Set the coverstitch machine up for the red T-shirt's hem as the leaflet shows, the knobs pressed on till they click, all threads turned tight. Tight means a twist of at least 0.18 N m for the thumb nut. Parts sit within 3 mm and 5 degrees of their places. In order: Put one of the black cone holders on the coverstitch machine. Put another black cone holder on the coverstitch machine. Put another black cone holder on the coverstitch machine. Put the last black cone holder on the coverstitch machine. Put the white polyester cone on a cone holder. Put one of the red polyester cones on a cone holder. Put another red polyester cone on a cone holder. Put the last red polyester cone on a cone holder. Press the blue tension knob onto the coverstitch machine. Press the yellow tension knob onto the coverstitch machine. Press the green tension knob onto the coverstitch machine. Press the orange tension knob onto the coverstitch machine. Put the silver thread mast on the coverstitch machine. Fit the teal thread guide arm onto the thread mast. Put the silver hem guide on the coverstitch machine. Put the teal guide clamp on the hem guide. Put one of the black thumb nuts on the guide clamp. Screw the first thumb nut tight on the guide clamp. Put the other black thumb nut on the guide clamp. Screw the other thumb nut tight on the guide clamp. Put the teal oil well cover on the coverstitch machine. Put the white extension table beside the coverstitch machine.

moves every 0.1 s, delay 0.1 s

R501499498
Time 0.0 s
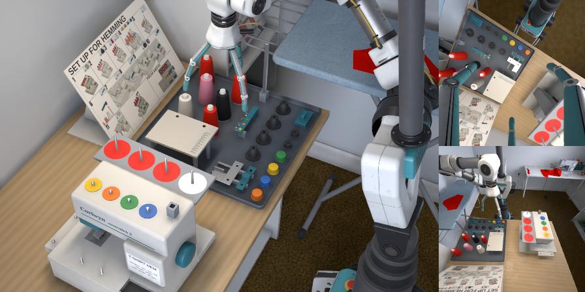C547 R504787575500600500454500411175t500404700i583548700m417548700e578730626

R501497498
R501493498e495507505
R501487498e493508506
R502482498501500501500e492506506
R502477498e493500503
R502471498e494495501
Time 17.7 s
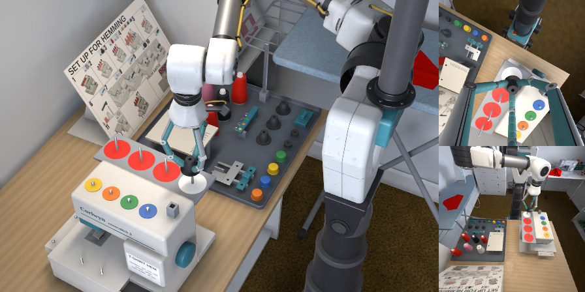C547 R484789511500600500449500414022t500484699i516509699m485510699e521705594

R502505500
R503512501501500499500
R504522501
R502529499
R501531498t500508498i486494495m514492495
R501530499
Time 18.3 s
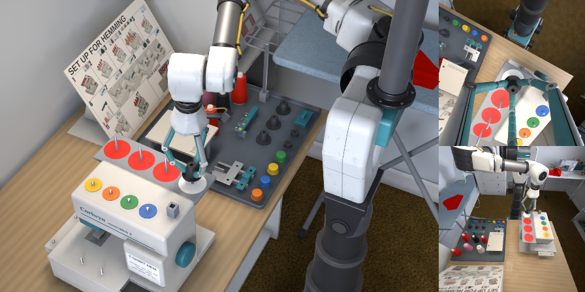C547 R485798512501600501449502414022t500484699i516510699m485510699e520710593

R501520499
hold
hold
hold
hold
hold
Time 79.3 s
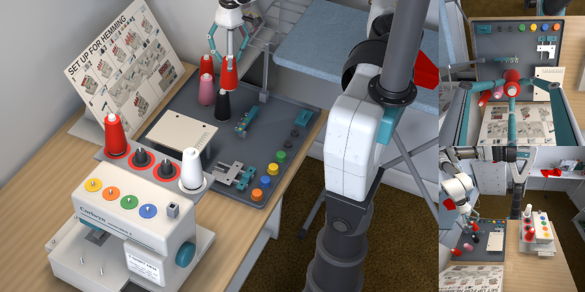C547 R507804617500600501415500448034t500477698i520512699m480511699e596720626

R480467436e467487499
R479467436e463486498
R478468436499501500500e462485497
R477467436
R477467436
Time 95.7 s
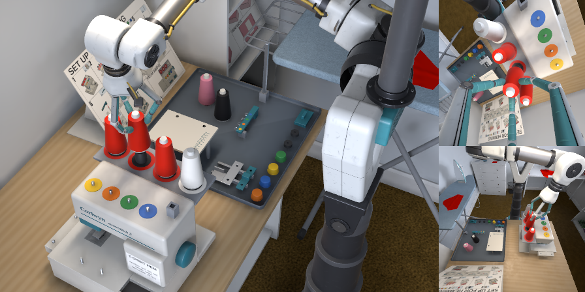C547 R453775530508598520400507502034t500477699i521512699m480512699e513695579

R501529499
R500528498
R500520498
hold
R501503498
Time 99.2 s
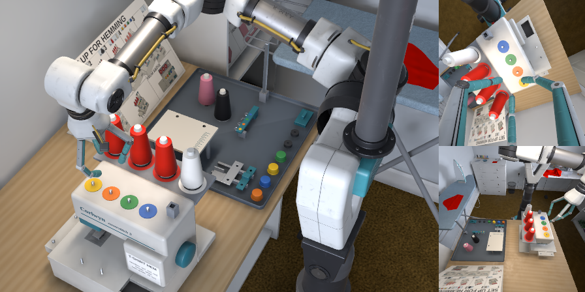C547 R439775500508597521400508502049t500469699i527516700m473516700e501695555

hold
hold
hold
R497499490501500500500
hold
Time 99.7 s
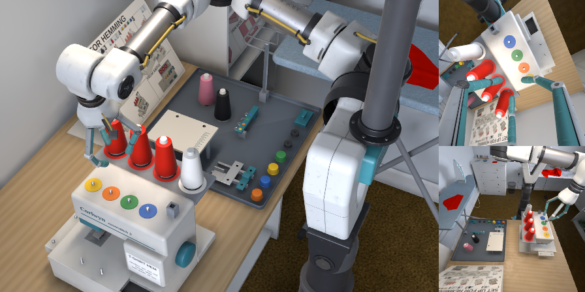C547 R441775506507598519400507502049t500469699i527516700m473516700e501695554

R500499497
hold
hold
hold
hold
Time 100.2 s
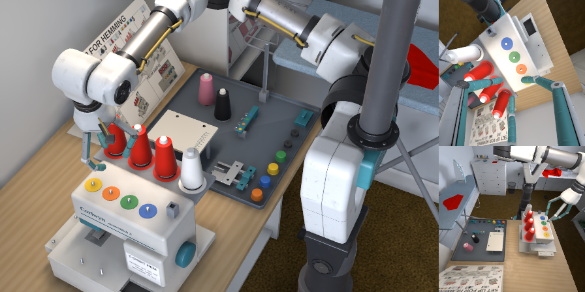C547 R441775504507598520400507502049t500469699i527516700m473516700e501695554

hold
Re501490496
Re504472490
Re507455482
Re509446474
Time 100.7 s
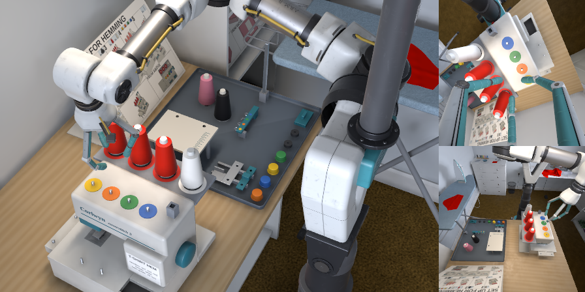C547 R441775505507598520400507502049t500469699i527516700m473516700e502688552

Re510444467
Re510447462
Re510450457
Re510455454
Re509460450
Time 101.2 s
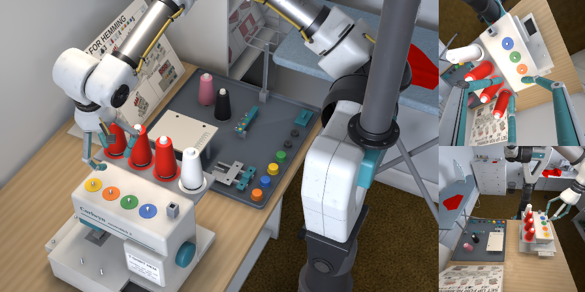C547 R441775504507598520400507502049t500469699i527516700m473516700e506667536

Re509466447
Re508473450
hold
hold
hold
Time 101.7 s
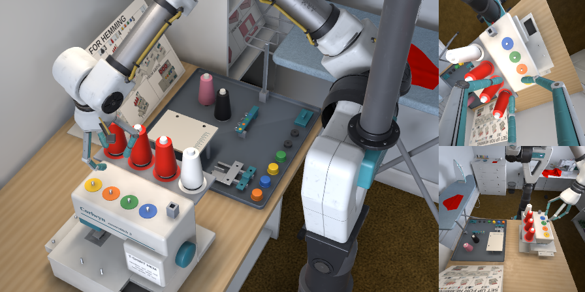C547 R441775504507598520400507502049t500469699i527516700m473516700e509656519

hold
hold
hold
R504490501e503499509
R508482507500499500500t500502501i497498500m503498500e508497523
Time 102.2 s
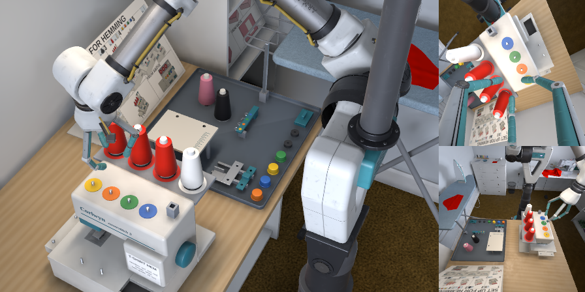C547 R441774505507598520400507502049t500469699i527516700m473516700e509656520

R517476520499498500500t500504501i496497500m504498500e518496545
R528475533498496500500t500500501i499499499m501499499e527493557
R538481545498495500500t500505498i493496498m507496498e535497570
R544488551497493499500t500502499i499499500m501499500
R547498552497493499500
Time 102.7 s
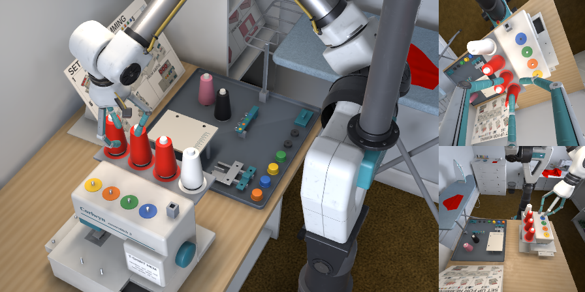C547 R453766520506598517400507495037t500474699i521512699m479512699e520653541

R548508550497492499500e543506562
R548519545497492499500e541517563
R548529540497492499500e538533569
R546538535497492499500e535547571
R545545530497492500500e534556569
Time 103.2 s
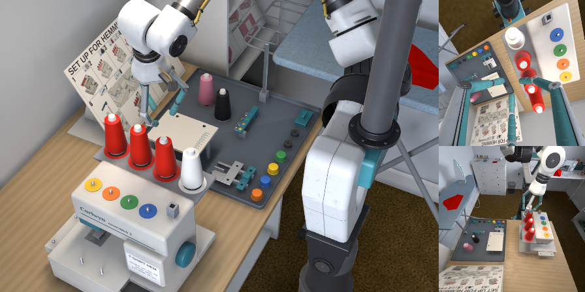C547 R472776537505599513402507484039t500473699i522513700m478513700e537661568

R543549524497491500500e532560561
R543552520497491500500e534567557
R542553517497491500500e536572551
R542554517497491500500e541575546
R543555517497491501500e546571538
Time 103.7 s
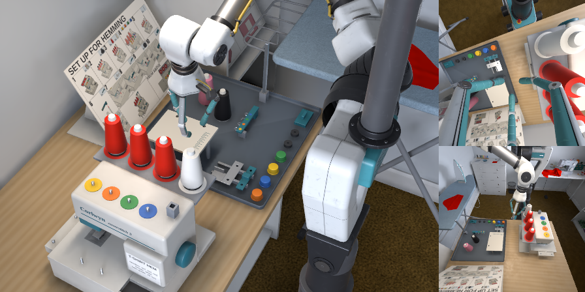C547 R487795545504599510404506473039t500473699i523513700m478513700e551687590

R543555516497491501500e551571532
R543554515497491501500e554569525
R543554515497491500500e556564519
R543554516497492500500e558559513
R544554516498492501500e559550506
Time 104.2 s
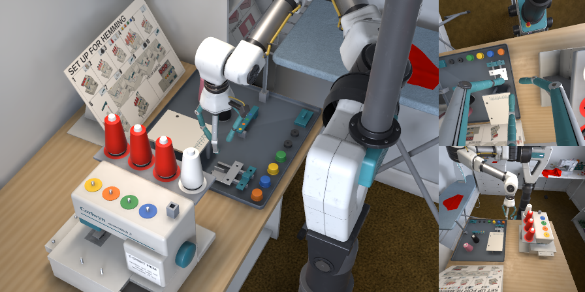C547 R504818552502600505408504461039t500473699i523513700m478513700e570714600

R544554516498492501500e561545502
R544553516498492501500e559537498
R544554516498492501500e555530495
R544554516498493501500e549522493
R543553515498494501500e544518492
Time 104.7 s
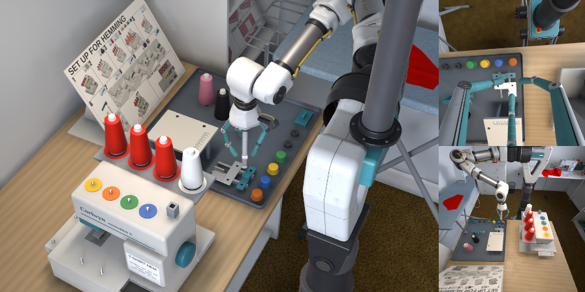C547 R521840558501600502413501451039t500473699i523513700m477513700e592729599

R540549513498495501500e538514492
R531541511499496501500
R522532507
R512519503
hold
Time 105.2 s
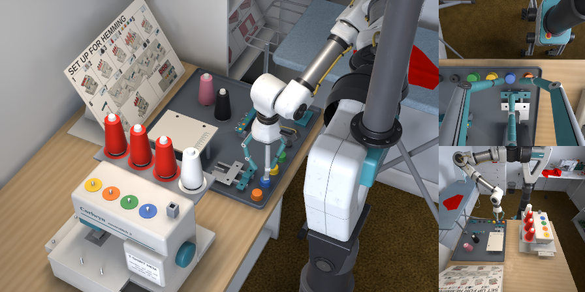C547 R533856563500600500416500446039t500473699i523513700m477513700e601733597

R501502499
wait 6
R500499499
hold
hold
R500508500
R501517500t500502500i497499500m503499500
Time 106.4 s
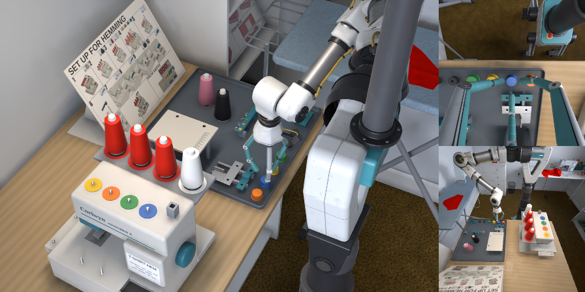C547 R533857563500600500416500446039t500473699i523513700m477513700e601734597

R501524500500500499500t500504500i496498500m504498500
R502524500i496498500m504498500
R501517499t500504500i496497500m504497500
Rt500504500i496497500m504497500
R501503499t500504500i496498500m504497500
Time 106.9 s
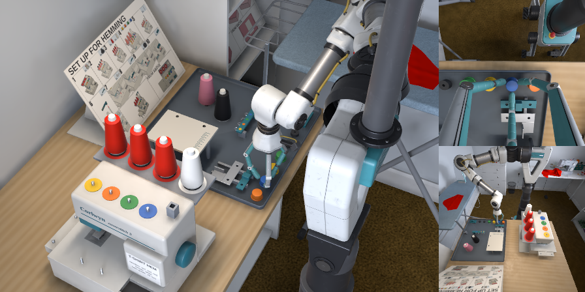C547 R533865563501600500416500446028t500479699i518510700m483510700e597737598

Rt500501500i497498499m503498499
Rt500505498i492495497m509495497
Rt500509497i486493495m514492495
Rt500510497i486492495m514492495
hold
R501500498
Rm512492496e508504498
Re513509496
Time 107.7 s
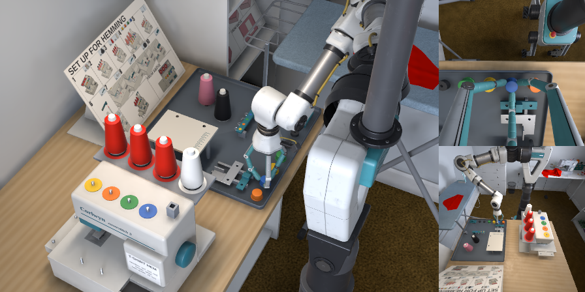C547 R533866563500600500416500446025t500480699i516509699m485509699e597737597

Re516513494
Re516513494
Re515512494
Re515512494
Re514511494
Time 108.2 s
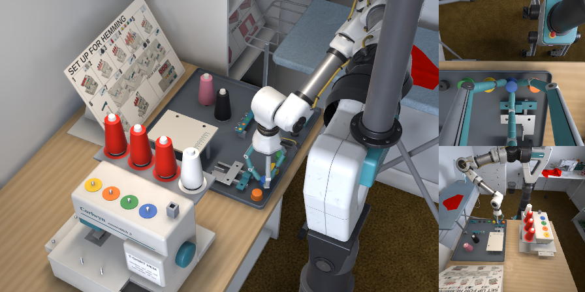C547 R533866563500600500416500446025t500480699i516509699m484509699e602743595

Re514512493
Re514512493
Re514513492
Re514513492
Re514512492
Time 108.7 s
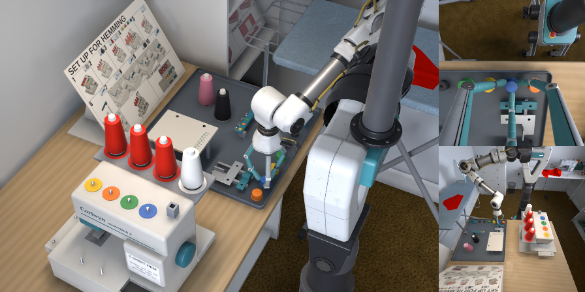C547 R533866563500600500416500446025t500480699i516509699m484509699e607748592

Re514512492
Ri488491495e514515490
Re514516489
Re515517488
Re515519486
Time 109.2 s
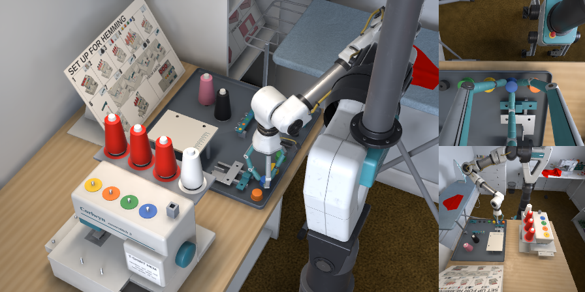C547 R533866563500600500416500447025t500480699i516509699m484509699e612754588

Re516520485
R501500499e517522482
Re517525479
Re518528476
Re518532472
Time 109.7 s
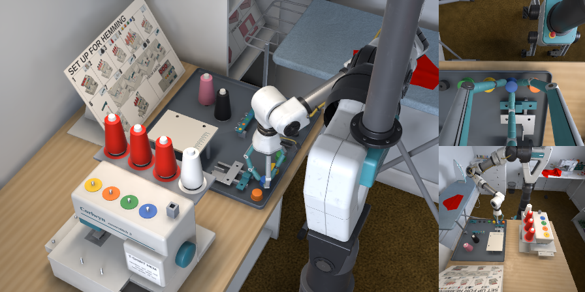C547 R533866563500600500416500447025t500480699i516509699m484509699e618764581

Re517534469
Re515534467
hold
hold
hold
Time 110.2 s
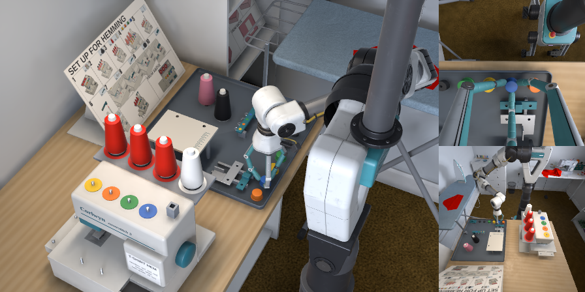C547 R533866563500600500416500447025t500480699i516509699m485509699e622775571

hold
R501492499e503497501
R500483497
R492469493t500508498i491491497m509493497
R483459488t500507498i493493497m507495498
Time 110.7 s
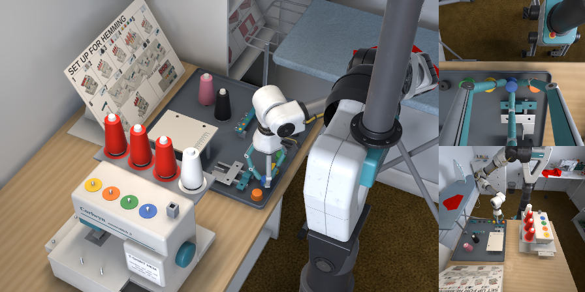C547 R533862563500600500415500447025t500480699i516509699m485509699e623775571

R474450483
R470445479
R467441477500501500500
R466440476e455504516
R465440475e449491526
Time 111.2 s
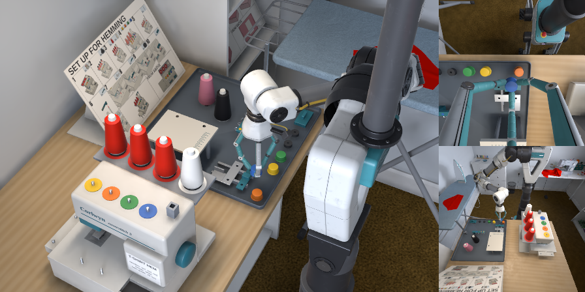C547 R521841555500600500415500447025t500479699i516509699m484509699e610779574

R466440476e445488526
R468443478e444508508
R477459483e459517495
R487477489
hold
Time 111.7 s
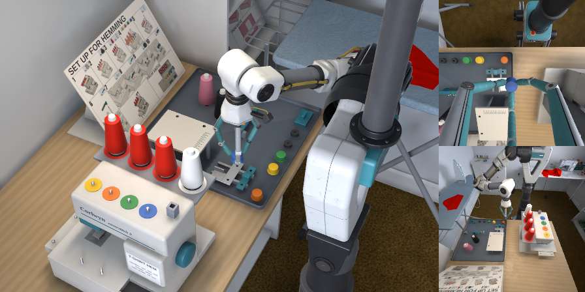C547 R510822548500600500415500447025t500479699i516509699m484509699e590782578

R500497498500501500500
hold
hold
Rm506494497
R495497501e498495504
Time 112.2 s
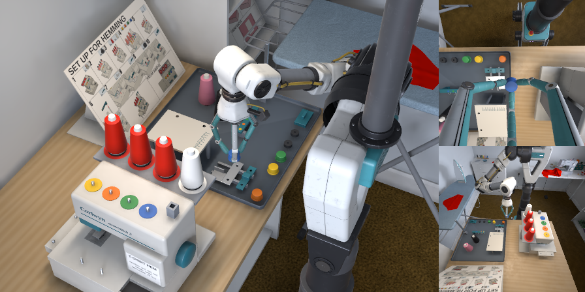C547 R510821548500600500415500448025t500479699i516509699m484509699e589782577

R486495504e489489510
R471490508e475480517
R456484512e461470523
R448473509e450462526
R447460501500501500500e444455526
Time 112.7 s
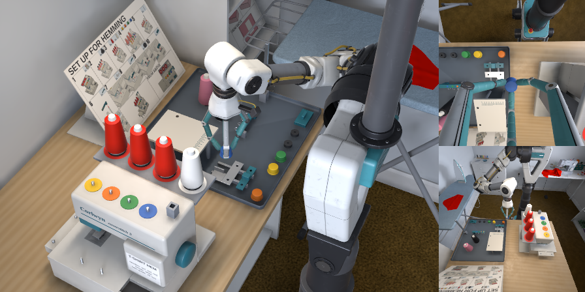C547 R500818551501600500415501448025t500479699i516508699m484508699e577775583

R453449489e443450523
R462441479e446445520
R469437472e448440516
R473435469e452435513
R475435467500501500500e454431509
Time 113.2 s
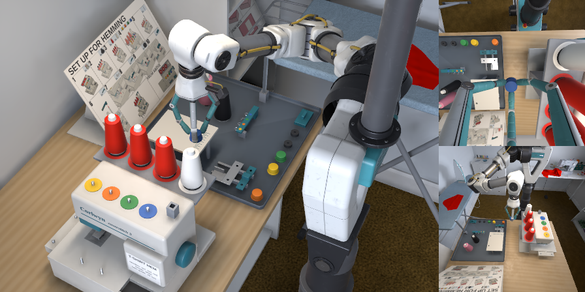C547 R483798546501600500414501449025t500479699i516508699m484508699e554753591

R475435466e457427505
R474439463e457425498
R472444458e458424492
R470455449
R470468441499501501500m507496498
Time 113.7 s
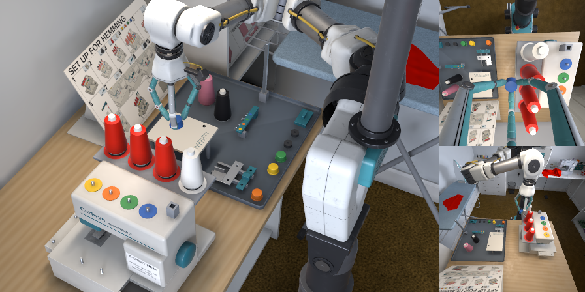C547 R471772530501600501414501449025t500479699i516508699m484508699e534724589

R470484436
R470501434
R472518438500501500500
R475536444
R479549453
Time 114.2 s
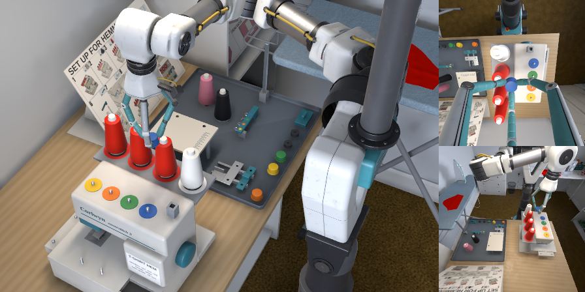C547 R459773505501600500413501451025t500479699i516509699m484509699e513723574

R482556461
R486552469e485485484
R490543476
R493528484t500509497i493493497m507494498
Rt500510497i491492497m508493497
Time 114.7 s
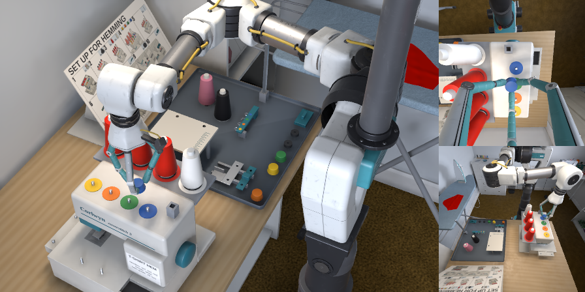C547 R453793493501600501413501451025t500479699i516509699m484509699e506723567

R499506496t500508498i493493498m506495498
R500501499500501501500
R500500499i493493497
hold
R500499498500500500500
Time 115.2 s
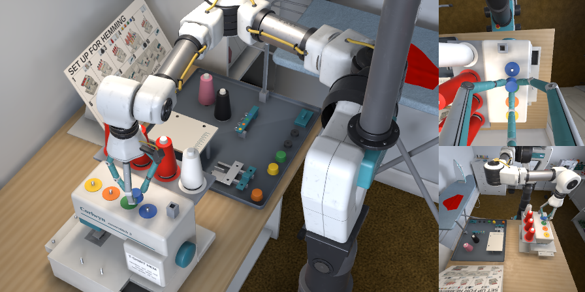C547 R452794493500600500413500451025t500479699i516509699m484509699e506723566

hold
hold
hold
R508500494
R515502490
R520503486500500501500
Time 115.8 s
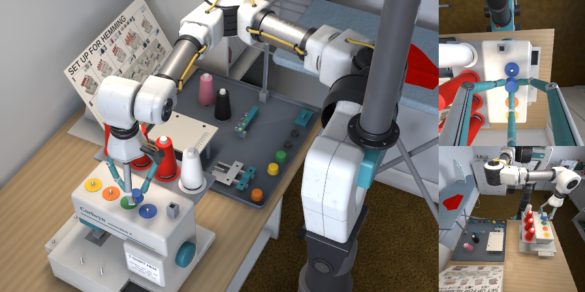C547 R454795491500600500413500451025t500479699i516509699m484509699e506723566

R520503486
R515504489
R508505493
R503506497
R501506498
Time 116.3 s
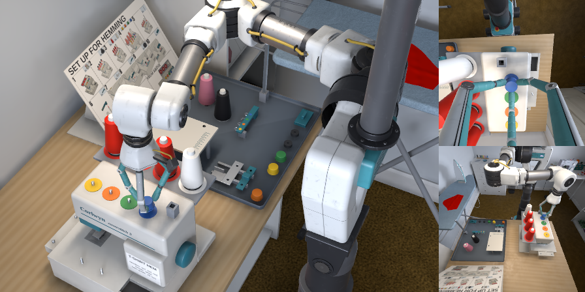C547 R459797488500600500413500451025t500479699i516509699m484509699e506725566

R501507499
R501507499
hold
R500503498
hold
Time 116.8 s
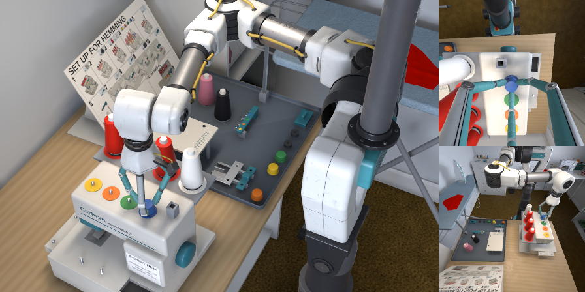C547 R459799488500600500413500451025t500479699i516509699m484509699e506726567

hold
hold
R501505499t500510497i490491496m509493497
R501510499t500517495i481486492m519488493
R501515499t500523492i474482488m526484489
